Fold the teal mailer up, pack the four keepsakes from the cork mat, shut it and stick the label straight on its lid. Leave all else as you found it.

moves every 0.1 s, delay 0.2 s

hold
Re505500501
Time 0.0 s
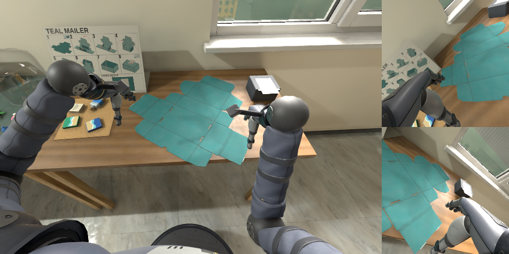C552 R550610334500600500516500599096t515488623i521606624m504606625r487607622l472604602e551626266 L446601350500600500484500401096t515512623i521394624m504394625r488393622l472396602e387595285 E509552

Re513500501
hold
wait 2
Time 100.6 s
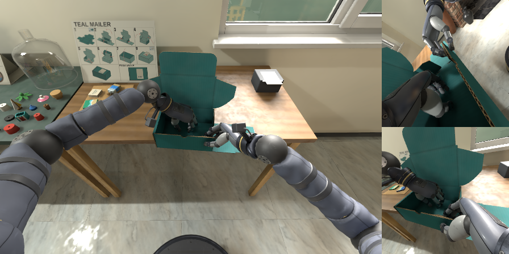C549 R518617336429570506508499600006t515539622i520561625m504559623r487559622l472561610e610613262 L495627359502599515400501505025t515473624i521433625m504432625r488433621l472431609e410583307 E500549

R533503489500506502500t500488501i500510500m500510501r500509499l500512500 L500501498
R531504482502511504500t500479502i500518500m500514501r501514500l499517500 L499494498499500501500i501486502r499499500l500499500
R526507479504517507500t500480502i500515501m500515501l499516500 L495481498498500501500t499501500m500499500
R520510477505523510500t500487502m500510501r500511500l501509499 L490465497497501501500i500505499l500499500
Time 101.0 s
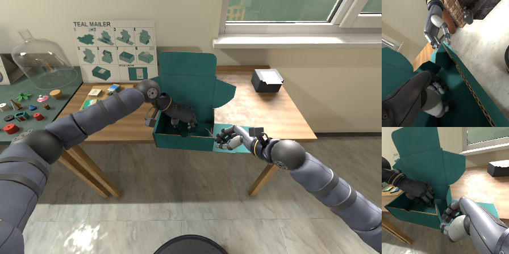C549 R530618331427567514517499598025t515529623i521570625m504568624r487567621l472572610e619608248 L494626358501599514400500505031t517473625i522421627m504432625r488432621l472430609e409582306 E500549

R515515478505526511500t500494501r500507500 L481459495496502501500i499511498
R513521482505528511500 L472459494494501500500i499511498
R511527486505527510500m500501500r500502500e427526426 L464468495494501500500e480482494
R510530489504524509500e424515436 L458480495494502501500
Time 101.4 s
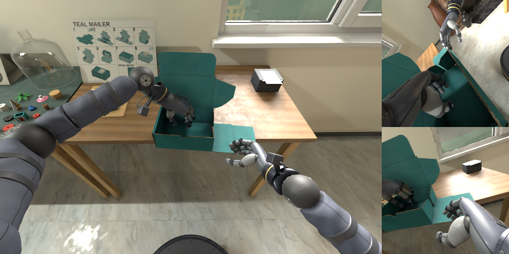C549 R537622324427556541547497588046t514516624i521578625m504577625r488578622l472580609e604618217 L488612357500600509400500506029t515474624i521428626m504432625r487432621l472430609e404576306 E500549

R508529493503517507500t500499500 L463495496495502501500
R506524497502510504500 L473508498496501500500t500499500m500501500l500501500
R504516500501505502500 L485518499t500495500i500504500m500505500r500504500l500505500
R502508501 L494523500
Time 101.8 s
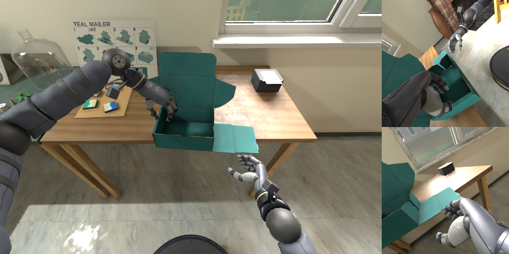C549 R543634321438544565572499570048t514516624i521578625m504578625r488579622l473581609e580622197 L472606355500600501400500509027t515474625i521431625m504432625r487432621l472430609e397573302 E500549

L499522500t500495500i500504500m500505500r500504500l500505500
L501516500t500496500i500504500m500505500r500504500l500505500
L501510500t499496500i500504500m500505500r500504500l500505500
L500505500t499495500i500504500m500505500r500504500l500505500
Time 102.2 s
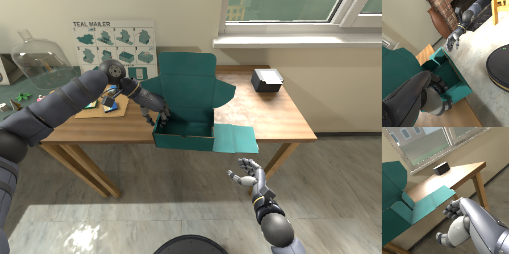C549 R543636321439544566573500568048t514515624i521578625m504578625r488579622l473581609e577622196 L470615354500600500400500509016t516468625i521436625m504438625r487437621l472436609e396577300 E500549

L500502500t500495500i500504500m500505500r500504500l500505500
L500501500t500495500i500504500m500501500r500504500l500505500
L500503500t500500499i500504500m500499500r500504500l500505500
L500505500t500500499i500505500r501505500l501505500
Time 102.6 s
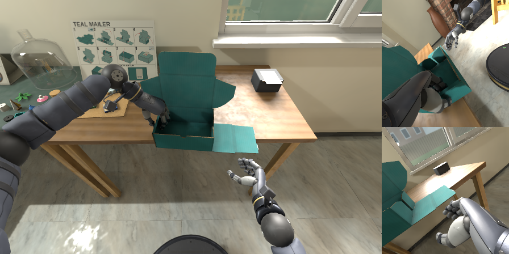C549 R543636321439544566573500568048t514515624i521578625m504578625r488579622l473581609e577622196 L470616354500600500400500509008t515464625i521441625m504442626r487441621l472442609e396577300 E500549

L500505500t501490497i500503499m500503499r501501500l501501500
Lt503476491i500508496m501507497r501502499l501501500
Lt504465485i499514494m501510496r500503499
Lt504466484i499516493r500504498l500502499
